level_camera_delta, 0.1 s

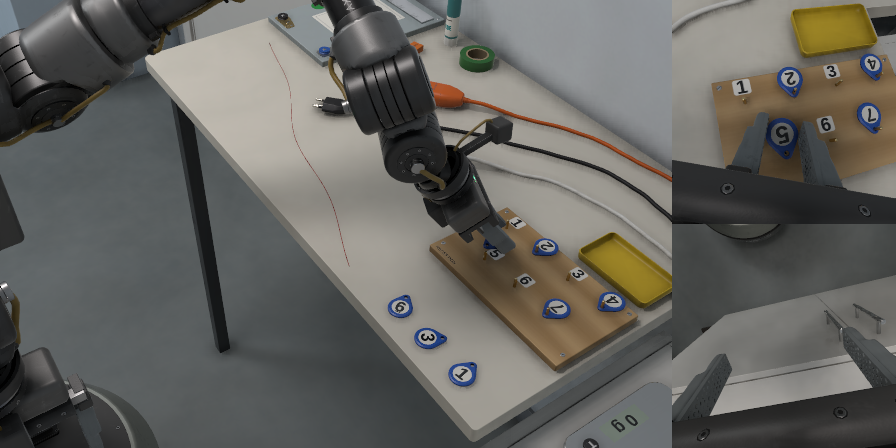R -280 637 354, 0 100 0, 84 0 54, 110. L 209 704 727, 61 79 9, 15 0 -99, 31. Camera 755, 0 69 73, 100 1 0

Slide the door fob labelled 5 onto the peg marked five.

R500500500 L500505501500500500470
